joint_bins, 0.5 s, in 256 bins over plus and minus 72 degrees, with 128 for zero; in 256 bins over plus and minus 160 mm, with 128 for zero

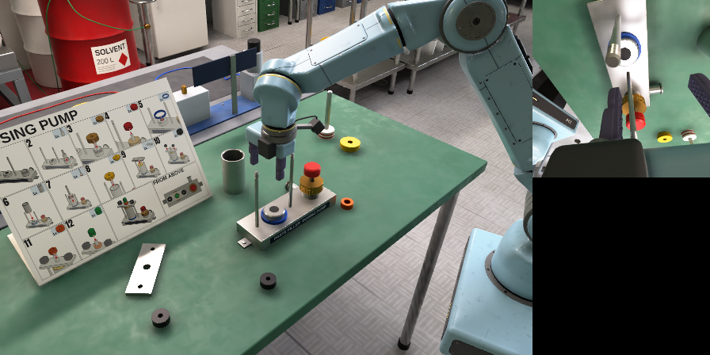R joints -1 32 23 90 -33 71 -65, 576 144 151, 0 0 -100, 95 -30 0, 67. Torso joints 515. Base. Camera 241 816 693, 38 -71 -59, -88 -48 0

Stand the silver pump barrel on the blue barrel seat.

130 152 121 85 119 150 112 249 128 128 128 128
